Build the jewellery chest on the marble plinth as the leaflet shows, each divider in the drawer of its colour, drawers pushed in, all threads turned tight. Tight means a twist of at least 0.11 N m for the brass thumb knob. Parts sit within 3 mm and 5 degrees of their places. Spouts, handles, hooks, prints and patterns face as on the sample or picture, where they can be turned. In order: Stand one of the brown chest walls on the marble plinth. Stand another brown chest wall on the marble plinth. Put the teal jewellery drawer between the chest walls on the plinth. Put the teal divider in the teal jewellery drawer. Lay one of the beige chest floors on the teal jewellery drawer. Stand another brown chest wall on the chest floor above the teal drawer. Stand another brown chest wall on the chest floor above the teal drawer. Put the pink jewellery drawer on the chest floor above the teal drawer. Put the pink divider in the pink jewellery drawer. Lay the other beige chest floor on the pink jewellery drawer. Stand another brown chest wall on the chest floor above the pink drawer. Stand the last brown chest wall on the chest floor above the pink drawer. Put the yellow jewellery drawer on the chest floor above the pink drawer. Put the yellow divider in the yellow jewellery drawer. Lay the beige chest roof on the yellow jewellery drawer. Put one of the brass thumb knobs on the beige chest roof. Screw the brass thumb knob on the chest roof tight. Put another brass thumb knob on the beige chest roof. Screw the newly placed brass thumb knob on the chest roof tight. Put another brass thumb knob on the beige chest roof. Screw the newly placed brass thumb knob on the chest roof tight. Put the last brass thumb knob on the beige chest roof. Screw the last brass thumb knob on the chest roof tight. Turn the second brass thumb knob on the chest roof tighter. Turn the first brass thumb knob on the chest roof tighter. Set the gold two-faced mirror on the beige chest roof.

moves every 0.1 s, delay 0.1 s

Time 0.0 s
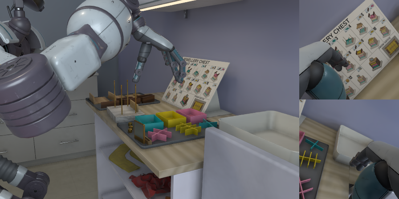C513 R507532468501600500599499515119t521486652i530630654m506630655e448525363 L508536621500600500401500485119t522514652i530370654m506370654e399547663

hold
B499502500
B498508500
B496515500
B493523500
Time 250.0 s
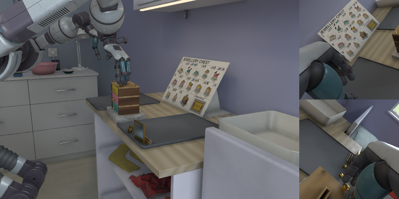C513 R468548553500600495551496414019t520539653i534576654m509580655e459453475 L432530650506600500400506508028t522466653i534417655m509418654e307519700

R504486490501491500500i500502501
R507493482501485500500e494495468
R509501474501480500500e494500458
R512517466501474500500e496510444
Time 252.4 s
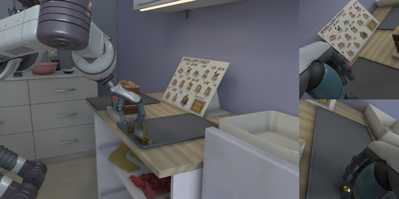C513 R480587518501600501600499495024t521536654i534580655m509580655e451492411 L432530650506600500400506508028t522466653i534417655m509418654e307518700

R500506500
R500505500
R500503500
R500502500
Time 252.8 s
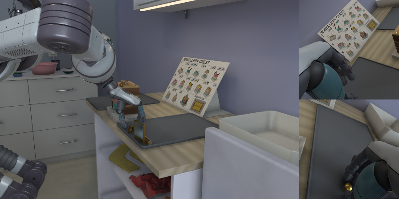C513 R480590518502600501600499495024t521536654i534580655m509580655e451494411 L432530650506600500400506508028t522466653i534417655m509418654e307518700

hold
hold
Rt500503500i500498500m500498500
Rt500506500i500495500m500494500
Rt500506500
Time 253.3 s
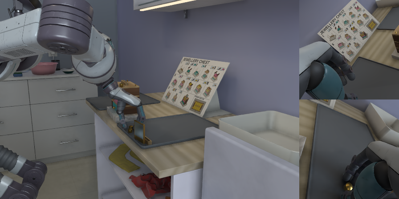C513 R480590518502600501600499495019t521539654i534578655m509578655e452494411 L432530650506600500400506508028t522466653i534417655m509418654e307518700

Rt500506500i499495500m500494500
Rt500501500i499499500m500499500
Rt501508498i499496499m500496498
Rt501514495i499494498m499493497
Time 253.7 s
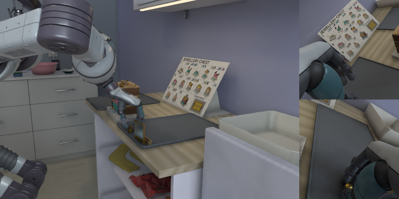C513 R480590518502600501600499495012t521542654i533575655m509574655e452494411 L432530650506600500400506508028t522466653i534417655m509418654e307518700

Rm499493497
Rt500511496i499494498
Rt500510497m500493497
hold
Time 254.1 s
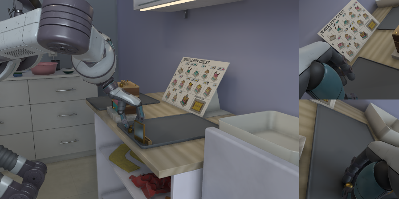C513 R480590518502600501600499495008t522545652i533573654m509573654e452494411 L432530650506600500400506508028t522466653i534417655m509418654e307518700

R500499501t500511497
R500492503500496500500
R499484507500491500500e494487494
R499473511500484500500e489480490
